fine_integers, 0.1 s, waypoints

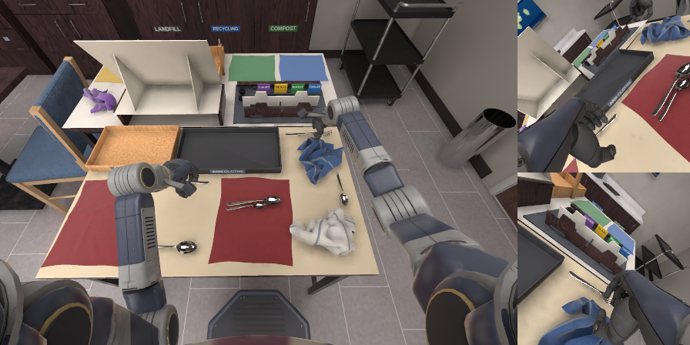R 701 -212 86, 0 1 -100, 100 1 0, 11, tips 18 29 107, 18 66 107, 6 43 75, -10 40 66, -21 39 59. L 452 212 111, 0 0 -100, -97 25 0, 41, tips 14 -19 124, 21 -75 125, 4 -75 125, -13 -75 122, -28 -77 110. Base. Head 0 56. Camera 106 0 706, 56 0 -83, 0 -100 0
70105,-21248,8622,-22133,-22263,-110,1082,1758,2876,10693,1759,6572,10736,624,4343,7452,-975,4044,6626,-2144,3905,5932,45151,21151,11117,19166,-24847,17,4103,1441,-1870,12431,2115,-7478,12549,386,-7468,12498,-1272,-7523,12183,-2772,-7716,10951,0,0,0,-3,9788

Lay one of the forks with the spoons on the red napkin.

70032,-21319,8712,-22140,-22265,-124,1075,1763,2883,10692,1755,6577,10739,620,4348,7468,-983,4081,6580,-2128,3904,5915,45006,21190,11102,19182,-24890,81,4086,1453,-1855,12432,2112,-7483,12546,390,-7383,12493,-1269,-7533,12183,-2759,-7555,10948,5332,130,0,-109,9759
